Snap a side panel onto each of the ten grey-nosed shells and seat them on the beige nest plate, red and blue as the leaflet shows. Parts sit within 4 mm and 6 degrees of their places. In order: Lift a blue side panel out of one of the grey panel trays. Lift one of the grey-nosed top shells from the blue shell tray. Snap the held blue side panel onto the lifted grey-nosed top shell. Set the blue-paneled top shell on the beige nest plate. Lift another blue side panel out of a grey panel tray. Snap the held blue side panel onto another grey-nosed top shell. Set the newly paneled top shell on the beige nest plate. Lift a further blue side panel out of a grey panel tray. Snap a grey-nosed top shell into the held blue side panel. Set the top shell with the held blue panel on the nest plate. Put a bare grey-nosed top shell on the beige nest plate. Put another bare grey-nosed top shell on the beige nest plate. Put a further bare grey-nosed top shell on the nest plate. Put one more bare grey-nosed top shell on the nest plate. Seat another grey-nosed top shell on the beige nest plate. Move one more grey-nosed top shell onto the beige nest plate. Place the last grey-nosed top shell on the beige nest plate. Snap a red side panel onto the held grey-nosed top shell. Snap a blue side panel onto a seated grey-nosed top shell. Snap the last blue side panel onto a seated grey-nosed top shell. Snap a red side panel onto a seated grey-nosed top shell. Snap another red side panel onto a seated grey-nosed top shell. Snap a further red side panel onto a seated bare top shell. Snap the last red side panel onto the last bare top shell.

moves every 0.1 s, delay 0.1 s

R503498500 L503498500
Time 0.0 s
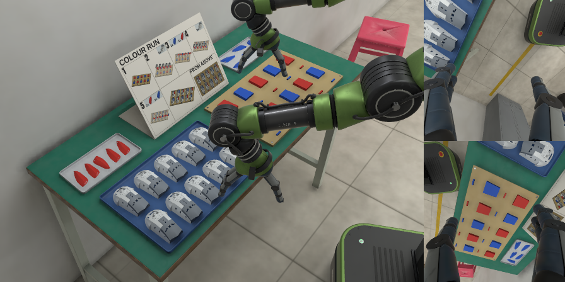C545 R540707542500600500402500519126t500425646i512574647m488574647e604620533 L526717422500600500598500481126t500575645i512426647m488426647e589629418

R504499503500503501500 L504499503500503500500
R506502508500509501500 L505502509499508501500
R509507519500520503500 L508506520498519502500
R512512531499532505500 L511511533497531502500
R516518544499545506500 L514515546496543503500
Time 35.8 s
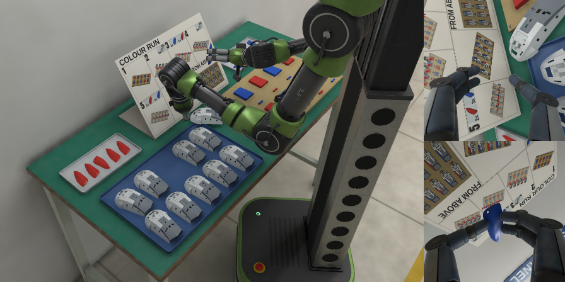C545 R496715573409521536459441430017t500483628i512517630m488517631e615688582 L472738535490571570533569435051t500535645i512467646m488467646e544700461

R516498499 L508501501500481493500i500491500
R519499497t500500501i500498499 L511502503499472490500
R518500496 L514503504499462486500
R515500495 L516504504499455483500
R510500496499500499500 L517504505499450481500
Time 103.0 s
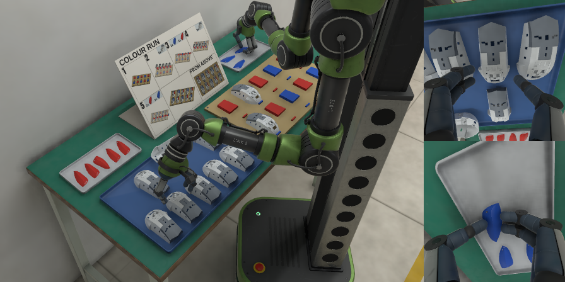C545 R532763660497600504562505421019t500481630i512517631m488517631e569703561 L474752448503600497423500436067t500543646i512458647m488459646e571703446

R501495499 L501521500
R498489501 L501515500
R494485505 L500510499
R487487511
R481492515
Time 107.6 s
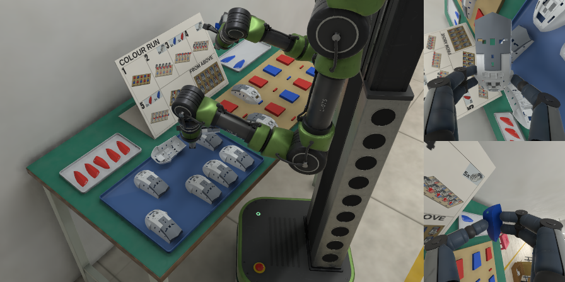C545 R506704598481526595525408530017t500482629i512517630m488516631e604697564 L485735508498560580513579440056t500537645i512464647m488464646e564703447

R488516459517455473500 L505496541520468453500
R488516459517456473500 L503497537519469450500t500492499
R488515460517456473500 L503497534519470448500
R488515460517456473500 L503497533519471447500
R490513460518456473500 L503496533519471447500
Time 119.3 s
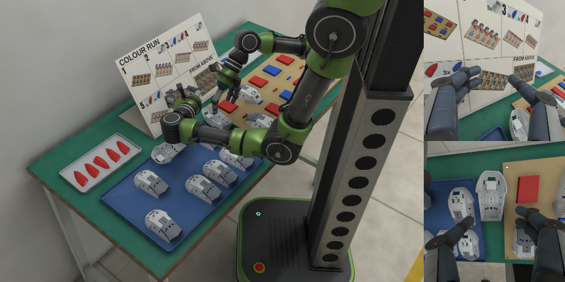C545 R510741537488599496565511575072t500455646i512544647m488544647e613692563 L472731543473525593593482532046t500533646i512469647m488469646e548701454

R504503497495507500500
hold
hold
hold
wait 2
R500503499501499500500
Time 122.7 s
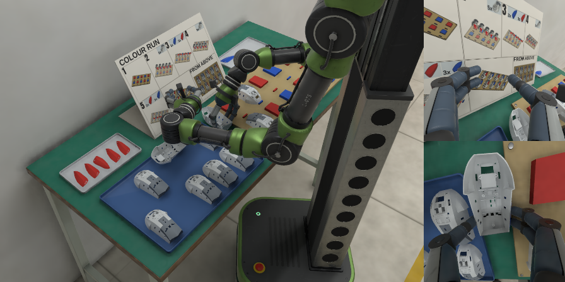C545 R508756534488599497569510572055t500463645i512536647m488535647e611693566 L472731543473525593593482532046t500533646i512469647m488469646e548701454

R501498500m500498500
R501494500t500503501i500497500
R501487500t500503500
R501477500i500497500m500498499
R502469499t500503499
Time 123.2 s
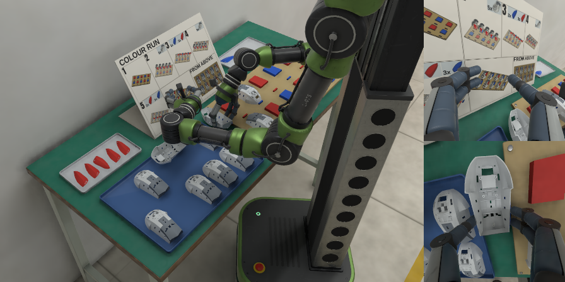C545 R508753535488599497569510572054t500464646i512535647m488535647e611693566 L472731543473525593593482532046t500533646i512469647m488469646e548701454

R502463499t500503499
R502464499
R501470500i500501500
R501479500t500499500
Rm500501500
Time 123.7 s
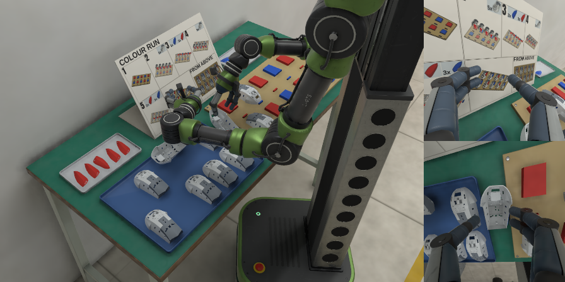C545 R508740534488599497569510572050t500466645i512534647m488534646e612693566 L472731543473525593593482532046t500533646i512469647m488469646e548701454

R501494500
hold
hold
hold
hold
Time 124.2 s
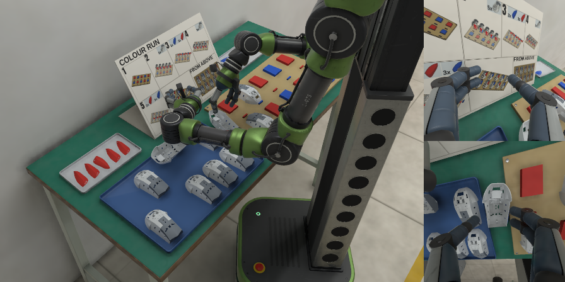C545 R508739535488599497569510572052t500465645i512534647m488534646e611693566 L472731543473525593593482532046t500533646i512469647m488469646e548701454

hold
hold
R504504497499502500500t500497500i500503500m500502500
R508509494499503501500t500492500i500508500m500508500
R513518491498504501500
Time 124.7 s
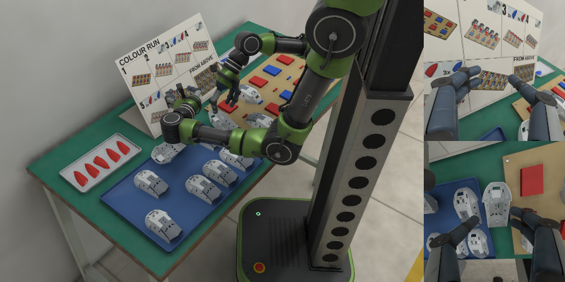C545 R509740534488599497570511571057t500462645i512537647m488536646e612693567 L472731543473525593593482532046t500533646i512469647m488469646e548701454

R515525489498505501500
R513531489498505501500
R510533490498504501500
R506529493
R503524495 L501499499
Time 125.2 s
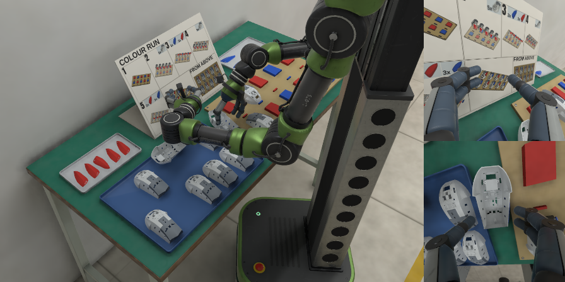C545 R513751530487599495574513566067t500457645i512542647m488542646e615690573 L472731543473525593593482532046t500533646i512469647m488469646e548701454

R501516498
R500510499
R500505499
hold
hold
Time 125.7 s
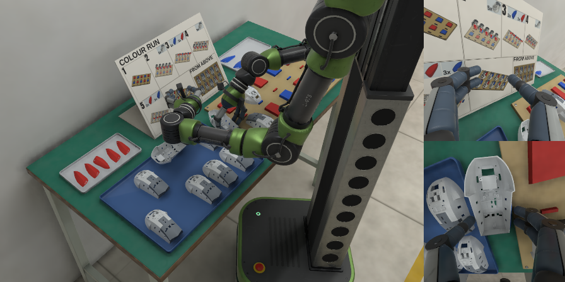C545 R513755530487599495574513566067t500457645i512542647m488542646e614691573 L472731543473525593593482532046t500533646i512469647m488469646e549701454

hold
Rt500504500i500496500m500496500
Rt500507500i500494500m500494501
Rt500509499i500494499m500493500
Rt500503500i500497500m500497500
Ri500499500m500495500
Rt500509499i500492499m500493499
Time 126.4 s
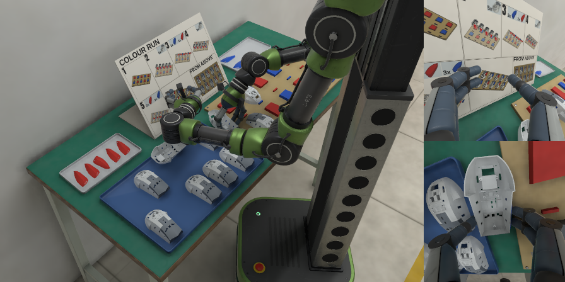C545 R513756530487599495574513566057t500463645i512537647m488537647e614691573 L472731543473525593593482532046t500533646i512469647m488469646e549701454

Rt500523494i500483497m500484497
Rt500533489i500474494m500476494
Rm500475494
Rt500531489i500472493m500473493
R501500500t500529490i500473493m500474493
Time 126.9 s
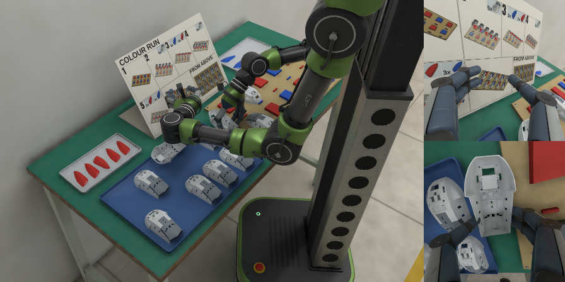C545 R513756530486599495574514566051t500467644i512536646m488535646e614691573 L472731543473525593593482532046t500533646i512469647m488469646e549701454

hold
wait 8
R501497500t500525493i500476495m500477495
R501493500t500523494i500478495m500479495
R501488500t500521495i500480496m500481496
R501484500t500520495i500481496m500482496
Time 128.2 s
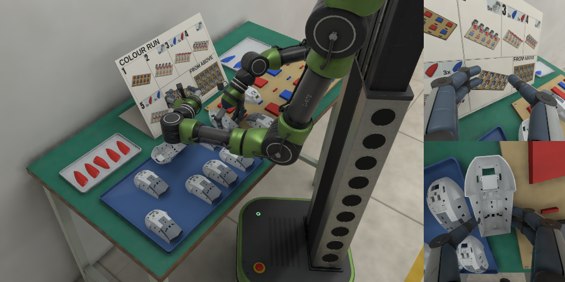C545 R513755530487599495574513566052t500467644i512536646m488535646e614691573 L472731543473525593593482532046t500533646i512469647m488469646e549701454

R501483500t500519496
R502486500t500518496i500482497m500483497
R501490499
Ri500483497
Rt500518496m500484497
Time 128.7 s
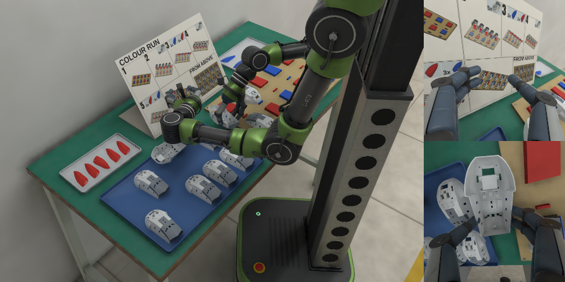C545 R513750530487599495574513566052t500466644i512536647m488535646e615690574 L472731543473525593593482532046t500533646i512469647m488469646e549701454

R501500500
hold
hold
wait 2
R501495500 Lt500506500i500494500m500494500
R501489500 Lt500514500i500486500m500486500
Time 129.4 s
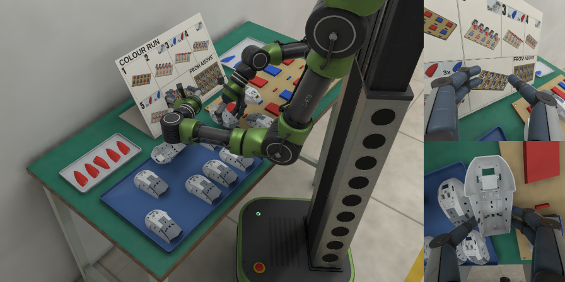C545 R513749530487599495574513566052t500466644i512536647m488535646e615690574 L472731543473525593593482532047t500533646i512469647m488469646e549701454

R501480500499500498500
R502473502498500495500
R503469505495499489500t500517497
R504469509491499483500 L501499499500500501500
R505473513487498475500 L504499495501501504500
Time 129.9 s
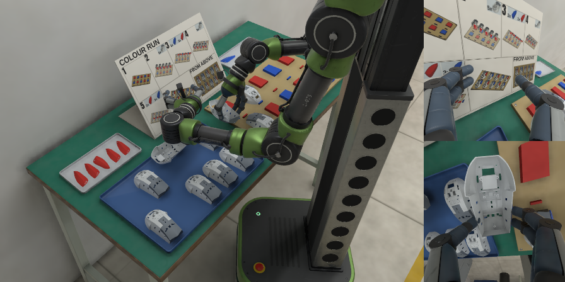C545 R514741531493599492575510566052t500466645i512536647m488535646e613692568 L472731543473525593593482532073t500546646i512456647m488455647e549701454

R506478516483497469500i500484497 L508499489503503509500
R505480518479497469500m500485497 L515498479505506519500
R502480518476497473500 L521497469508509528500
R496476516471499482500i500485497 L528495460510511539500
R491473513467501491500t500517496m500486497 L534494455512513546500
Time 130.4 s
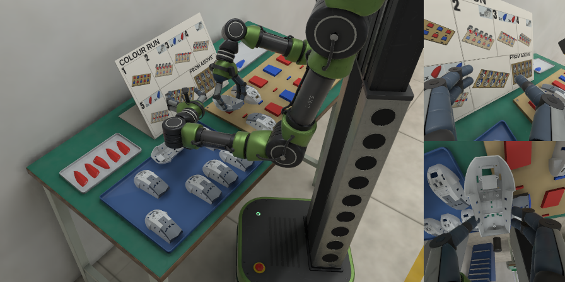C545 R516733536529590468575499567052t500466645i512536647m488535646e595700553 L476730537475515596597501525074t500546646i512455647m488455646e554702451

R485470510462505500500 L537492454514513551500
R482469508460508506500 L537491456515513552500
R479468507458510509500 L534490466514511549500
R478469506458510510500 L530490478512509543500
R479471505460510510500 L523490494509507532500
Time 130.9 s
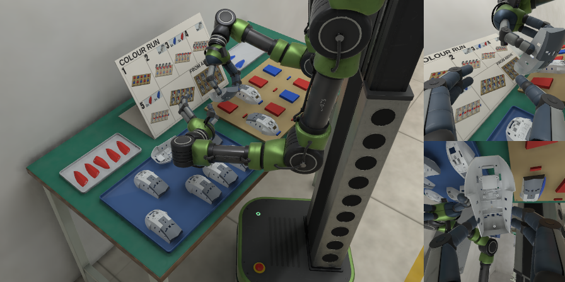C545 R509721538525563426579532553052t500466645i512536647m488535646e585702549 L490727521491486599580558516074t500546646i512455647m488455646e564703447

R482474504464509510500 L515490507507504521500
R486479503472507508500 L509492514504502512500
R490485502480505506500 L505494515
R495491501488503503500 L503496511
hold
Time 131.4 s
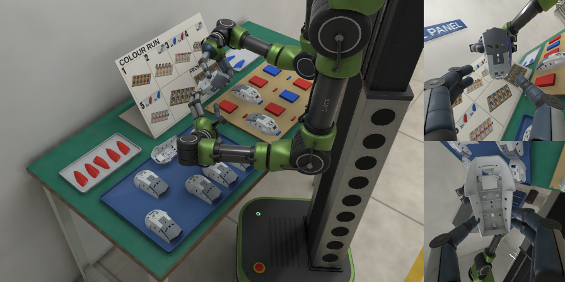C545 R503711539511529405578557527052t500466645i512536647m488535646e582702550 L495723523500478598564575517074t500546646i512455647m488455646e566703447

hold
hold
hold
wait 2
L501499505
L501498511501501500500
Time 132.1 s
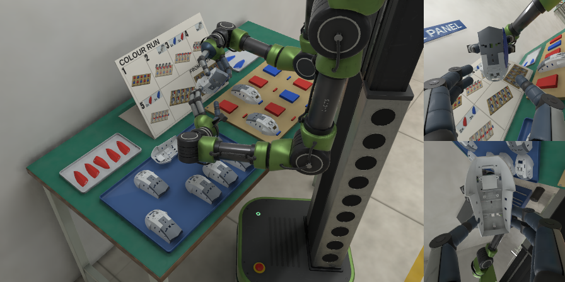C545 R502711539510526404578558524052t500466645i512536647m488535646e582702550 L495723525500478598564575517074t500546646i512455647m488455646e566703447

L501497520
L501495526
L501495526
L501495523
L501496517
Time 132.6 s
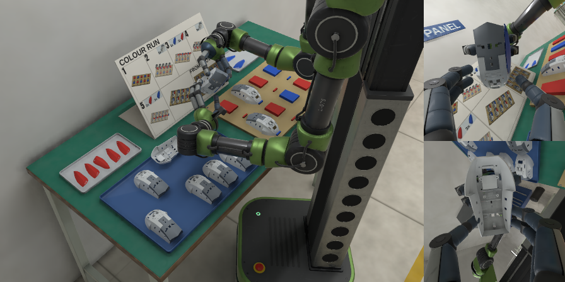C545 R502711539510526404578558524052t500466645i512536647m488535646e582702550 L495722534501477597564575517074t500546646i512455647m488455646e563703448

L501497511
hold
hold
L501499500
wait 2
Lt500492500i500505500m500505500
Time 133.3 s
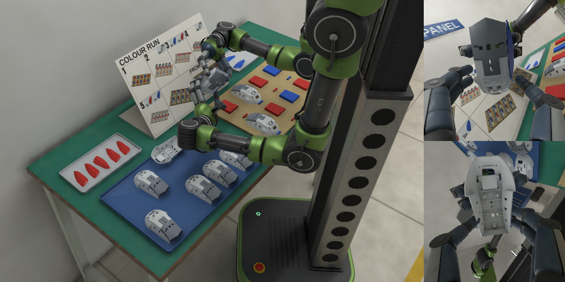C545 R502711539510526404578558524052t500466645i512536647m488535646e582702550 L495721536501477597564575517074t500546646i512455647m488455646e562703448

Lt500490500
Lt500496500i500505500m500505500
Li500505500m500505500
Lt500501500i500505500m500501500
Lt500493499m500504500
Lt500480496i500512498m500514498
Lt500469491i500522495m500523495
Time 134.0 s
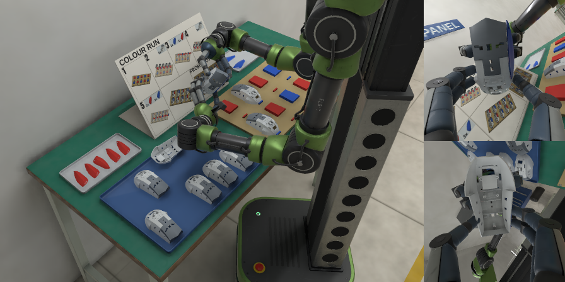C545 R502711539510526404578558524052t500466645i512536647m488535646e582702550 L495721536501477597564575517060t500538645i512462647m488460647e562703448

Lt500468490i500525494m500526494
hold
Lt500474493i500522495m500523496
Lt500477494i500520496m500521496
Lt500478495i500519497m500520497
Lt500480496i500518497m500518497
Li500517497
Lt500480496
Li500516497m500517497
Lt500481496
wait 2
Rt500508499i500492499m500493499
Rt500499500i500499500m500499500
Rt500499500i500502500m500501500
Rt500498500i500503500m500503500
Rt500497500i500504500m500504500
Rt500493500i500506500m500507500
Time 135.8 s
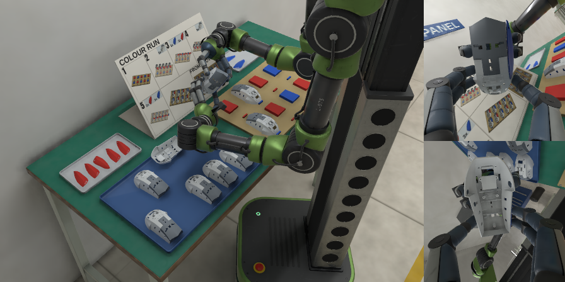C545 R502711539510526404578558524058t500463645i512539647m488538647e582702550 L495721536501477597564575517058t500537645i512463646m488461646e562703448

Rt500493500i500504500m500505500
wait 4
Rt500500501
R501499500
R501499501
R500498505
R500496512
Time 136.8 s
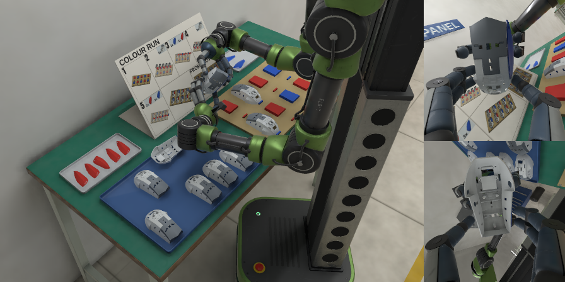C545 R502711539510526404578558524069t500456646i512542647m488543647e582702550 L495721536501477597564575517058t500537645i512463646m488461646e562703448

R499494519
R499493525
R498493525
R499494521
R500495514
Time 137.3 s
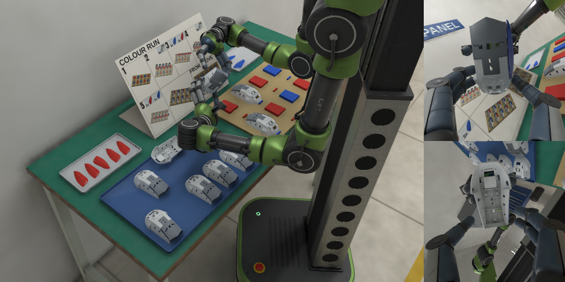C545 R501709547510526404578558524069t500456646i512542647m488543647e577703552 L495721536501477597564575517058t500537645i512463646m488461646e562703448

hold
hold
hold
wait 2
Rt500495501i500505501m500505501
Rt500485502i500515502m500515502
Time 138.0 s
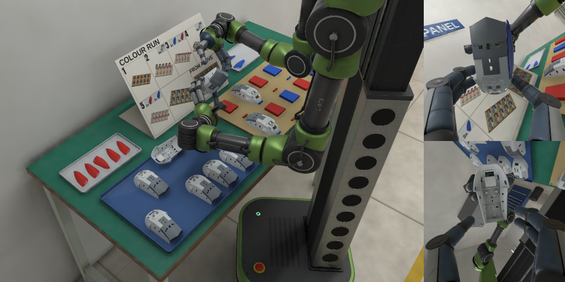C545 R501708550510526404578558524071t500455646i512543647m488544647e576703553 L495721536501477597564575517058t500537645i512463646m488461646e562703448

Rt500476501i500525501m500524501
Rt500477499i500525499m500525499
Rt500483498i500518498m500517498
Rt500491498m500509498
Ri500503499
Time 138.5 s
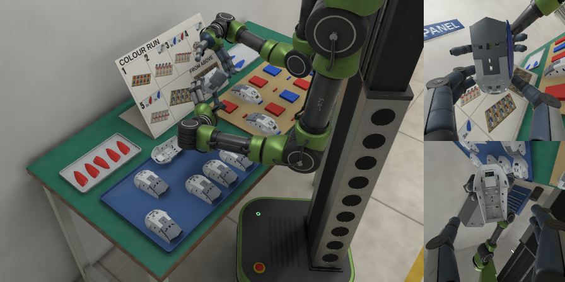C545 R501708550510526404578558524126t500426646i512574647m488573647e576703553 L495721536501477597564575517058t500537645i512463646m488461646e562703448

hold
R500499499t500504500i500496500m500496500 Lt500483497i500515497m500516498
R495497496502499500500t500512500i500488500m500488500 Lt500484498i500514498m500515498
R488493492504498501500t500512500m500488500 Lt500485498i500513498m500514498
R476487484509496501500t500511499i500490499m500489499 Lt500486498i500512498m500513498
R464480476514493501500t500511500i500490500m500489500
R451474468519491502500t500511500i500489500m500488500 Lt500486498i500511498m500512498
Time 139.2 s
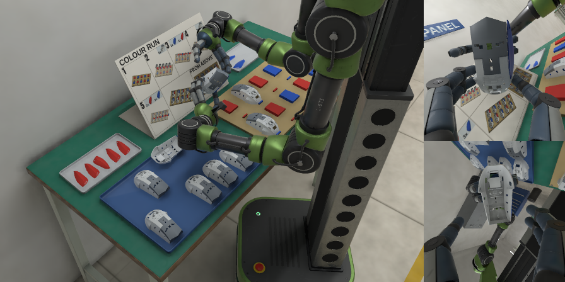C545 R497706547513531406577557529103t500440646i512560647m488559647e572703556 L495721536501477597564575517058t500538645i512463646m488461646e562703448

R442469462522490502500t500512500i500488500m500488500
R436466457524489503500t500511498i500489499m500488497 Lt500487498
R433464455525489503500t500511494i500489495m500488492
R432463454526488503500t500512487i500488489m500487486 Lm500511499
R432463454526488503500t500513486i500487485m500488487 Li500510499
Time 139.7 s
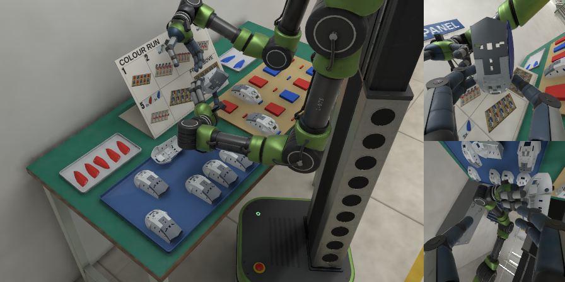C545 R474695532525558422569546556066t500458642i512542644m488539642e546700563 L495721536501477597564575517058t500538645i512463646m488462646e562703448

R432462453526488503500t500511490i500489489m500489492
R433463454525489503500t500511495i500489494m500491497
R438465457524490503500t500500499i500500499m500500499
R446469462521491503500t500505497i500496498m500496498 L502499500500500499500
R459476470516493503500t500502499i500499499m500499499 L506500504498499497500
